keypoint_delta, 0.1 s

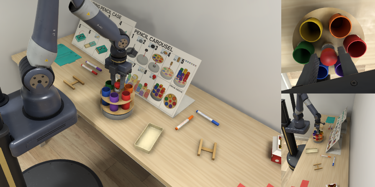R -49 753 982, -1 100 -1, 84 0 -55, 38. Base. Camera 907, 5 63 77, 100 -7 0

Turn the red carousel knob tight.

R499499500493501473511501525 B500500500
